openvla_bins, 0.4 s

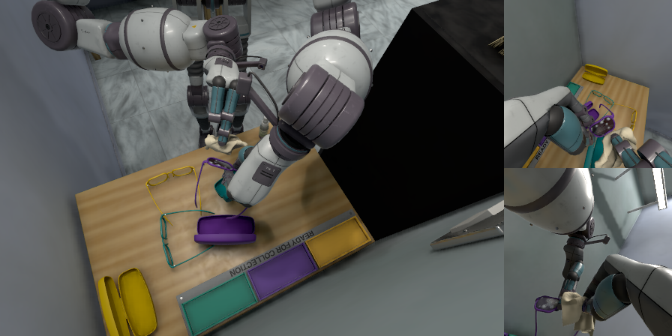R -61 -64 538, -12 99 9, 10 11 -99, 0, tips 21 47 153, 25 67 155, 9 56 79. L -32 8 553, -27 -7 96, 34 -94 3, 0, tips 21 -47 152, 35 -63 155, 9 -65 154. Base. Camera 743, 6 -43 -90

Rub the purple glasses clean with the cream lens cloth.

131 153 134 129 129 126 0 128 128 128 128 128 128 128 128 128 128 128 128 128 128 128 0 128 128 128 128 128 128 128 128 128 128 128 128
